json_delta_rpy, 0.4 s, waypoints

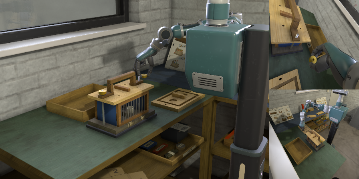R 489 -266 1013, 0 -1 -100, 77 64 0, 24, tips 15 27 124, 24 66 125, 6 67 125, -10 43 56, -22 42 51. Base. Camera -316 1100 1486, 50 -80 -33, -85 -53 -1

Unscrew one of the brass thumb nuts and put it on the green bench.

{"arm": {"position": {"x": 24.7, "y": -74.0, "z": -78.8}, "rotation": {"roll": -0.1, "pitch": 0.0, "yaw": -0.8}, "grip": 0.10, "thumb": {"thumb_x": 1.4, "thumb_y": 18.9, "thumb_z": -5.9}, "index": {"index_x": -1.4, "index_y": -8.3, "index_z": -2.4}, "middle": {"middle_x": 0.2, "middle_y": -9.0, "middle_z": -3.5}, "ring": {"ring_x": -0.1, "ring_y": 0.2, "ring_z": -0.1}, "little": {"little_x": 0.3, "little_y": 0.0, "little_z": -0.1}}, "base": {"forward": -0.1, "left": 0.1, "turn_left": 0.0}}
